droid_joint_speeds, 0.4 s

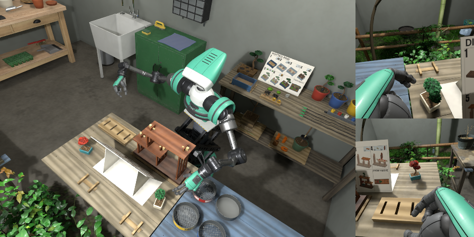R joints 18 63 27 100 100 -86 19, 467 -389 1043, -5 65 -76, 100 5 -2, 15, tips 15 26 124, 15 68 125, 6 44 74, -10 41 66, -21 39 59. L joints 37 56 7 96 68 -78 37, 577 406 1014, 20 -54 -82, -93 -36 0, 93, tips 15 7 124, 23 -101 125, 6 -101 125, -10 -40 66, -22 -39 60. Torso joints 202. Base. Camera 1063 833 2112, -50 -52 -69, -77 63 9

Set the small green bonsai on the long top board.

[0.00, 0.00, 0.01, 0.00, 0.00, 0.00, 0.00, 0.84, 0.000, 0.000, 0.000, 0.000, 0.000, 0.000, 0.000, 0.000, 0.000, 0.000, 0.000, 0.000, 0.000, 0.000, 0.000, 0.22, -0.27, -0.34, -0.54, -0.19, 0.35, -0.32, 0.03, 0.000, 0.000, 0.000, 0.000, 0.000, 0.000, 0.000, 0.000, 0.000, 0.000, 0.000, 0.000, 0.000, 0.000, 0.000, 0.000, 0.000, 0.000, 0.000]
